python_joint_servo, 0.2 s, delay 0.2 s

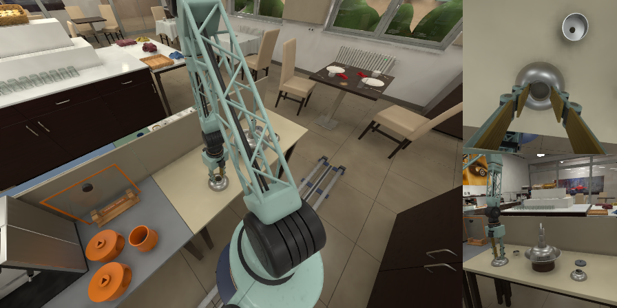R joints 18 50 143 0 -13 -17, 469 -139 816, 0 0 -100, 0 -100 0, 51. Torso joints 207. Camera 36 156 1634, 48 -45 -76, -69 -73 0
arm.servo_j([0.308, 0.865, 2.504, -0.007, -0.226, -0.303])
arm.gripper.move(0.051)
torso.move(0.207)

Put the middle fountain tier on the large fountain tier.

arm.servo_j([0.310, 0.821, 2.511, -0.005, -0.190, -0.307])
arm.gripper.move(0.037)
